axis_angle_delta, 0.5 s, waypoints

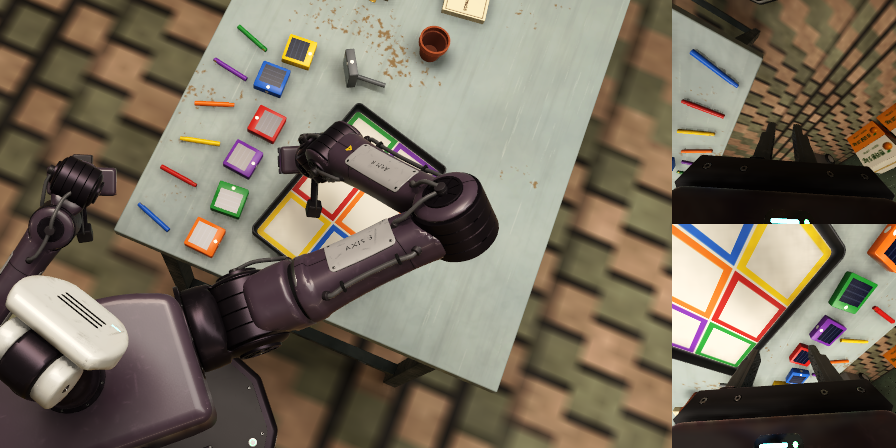R 371 -430 109, 33 -1 -94, 23 97 7, 68. L 455 -45 107, 35 1 -94, 29 95 12, 24. Camera -97 -175 1561, 22 -18 -96, -34 -94 10

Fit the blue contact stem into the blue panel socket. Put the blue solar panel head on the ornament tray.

right position: 15.8 1.4 -2.6; rotation: -0.16 -0.17 -0.97 22.3
left position: 0.7 -1.2 0.1; rotation: 0.07 -0.58 -0.81 32.5
